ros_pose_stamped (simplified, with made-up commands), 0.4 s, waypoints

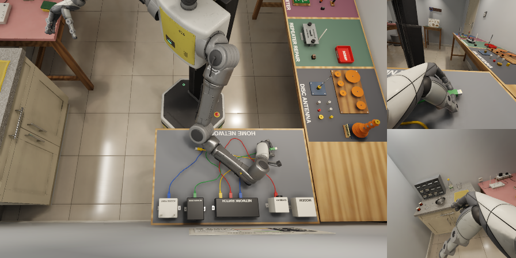R 492 -337 435, 65 42 -63, 48 -87 -8, 104, tips 9 -10 133, 25 112 135, 7 113 135, -11 113 131. L 61 659 16, -55 37 -75, 56 83 0, 1, tips 18 -38 122, 19 -63 123, 7 -48 69, -11 -46 61. Base. Camera 614 568 1277, -25 -22 -94, -71 71 2
right_pose: {position: {x: 0.4918, y: -0.3370, z: 0.4354}, orientation: {x: -0.878, y: -0.209, z: -0.406, w: 0.143}}
right_gripper: {position: 0.1037}
right_thumb: {thumb_x: 0.0088, thumb_y: -0.0099, thumb_z: 0.1331}
right_index: {index_x: 0.0249, index_y: 0.1122, index_z: 0.1349}
right_middle: {middle_x: 0.0065, middle_y: 0.1127, middle_z: 0.1353}
right_ring: {ring_x: -0.0114, ring_y: 0.1131, ring_z: 0.1313}
left_pose: {position: {x: 0.0615, y: 0.6591, z: 0.0161}, orientation: {x: -0.274, y: -0.894, z: -0.103, w: 0.340}}
left_gripper: {position: 0.0011}
left_thumb: {thumb_x: 0.0177, thumb_y: -0.0382, thumb_z: 0.1217}
left_index: {index_x: 0.0189, index_y: -0.0631, index_z: 0.1233}
left_middle: {middle_x: 0.0070, middle_y: -0.0480, middle_z: 0.0686}
left_ring: {ring_x: -0.0111, ring_y: -0.0456, ring_z: 0.0609}
base: {forward: 0.0000, left: 0.0000, turn_left: 0.000}

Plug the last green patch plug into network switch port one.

right_pose: {position: {x: 0.4918, y: -0.3376, z: 0.4352}, orientation: {x: -0.878, y: -0.209, z: -0.406, w: 0.144}}
left_pose: {position: {x: 0.0821, y: 0.6594, z: 0.0566}, orientation: {x: -0.434, y: -0.829, z: -0.163, w: 0.314}}
left_gripper: {position: 0.0001}
left_thumb: {thumb_x: 0.0186, thumb_y: -0.0486, thumb_z: 0.1177}
left_index: {index_x: 0.0207, index_y: -0.0536, index_z: 0.1186}
left_middle: {middle_x: 0.0070, middle_y: -0.0479, middle_z: 0.0685}
left_ring: {ring_x: -0.0111, ring_y: -0.0459, ring_z: 0.0603}
base: {forward: -0.0001, left: -0.0001, turn_left: 0.000}
